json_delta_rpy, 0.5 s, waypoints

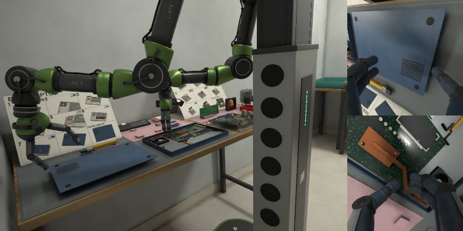R 365 85 43, -8 11 -99, -59 79 14, 18, tips 0 -18 145, 12 17 147, -12 17 147. L 366 556 98, -9 -47 -88, 15 87 -48, 96, tips 0 57 145, 12 -56 146, -12 -55 146. Base. Camera -351 770 343, 68 -69 -24, -73 -68 -9

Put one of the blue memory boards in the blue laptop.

{"right": {"position": {"x": 38.2, "y": -56.0, "z": 32.2}, "rotation": {"roll": -2.3, "pitch": -2.5, "yaw": 17.9}, "grip": 0.21, "thumb": {"thumb_x": 0.0, "thumb_y": -4.1, "thumb_z": 0.0}, "index": {"index_x": 0.0, "index_y": 5.0, "index_z": 0.0}, "middle": {"middle_x": 0.0, "middle_y": 5.0, "middle_z": 0.0}}, "left": {"position": {"x": 0.0, "y": -0.1, "z": 0.1}, "thumb": {"thumb_x": 0.0, "thumb_y": 0.4, "thumb_z": 0.0}, "index": {"index_x": 0.0, "index_y": -0.4, "index_z": 0.0}, "middle": {"middle_x": 0.0, "middle_y": -0.7, "middle_z": 0.0}}, "base": {"forward": 0.1, "left": 0.0, "turn_left": 0.0}}
